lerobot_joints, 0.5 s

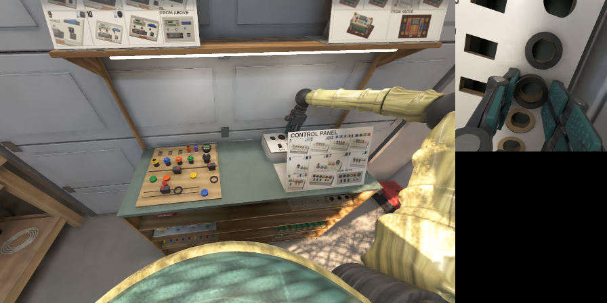R joints 116 57 46 83 -72 -71 -68, 803 -530 947, 0 1 -100, 100 -7 0, 40. Torso joints 665. Base. Head -10 44. Camera 131 -15 1518, 71 -12 -69, -17 -98 0
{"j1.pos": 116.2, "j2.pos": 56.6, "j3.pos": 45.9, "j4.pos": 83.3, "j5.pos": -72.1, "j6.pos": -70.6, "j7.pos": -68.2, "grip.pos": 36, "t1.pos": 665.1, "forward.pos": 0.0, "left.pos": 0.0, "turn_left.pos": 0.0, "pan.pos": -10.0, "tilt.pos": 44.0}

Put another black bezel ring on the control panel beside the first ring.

{"j1.pos": 115.9, "j2.pos": 56.5, "j3.pos": 45.7, "j4.pos": 83.3, "j5.pos": -72.1, "j6.pos": -70.1, "j7.pos": -68.2, "grip.pos": 28, "t1.pos": 665.1, "forward.pos": 0.2, "left.pos": 0.0, "turn_left.pos": 0.0, "pan.pos": -9.9, "tilt.pos": 44.0}
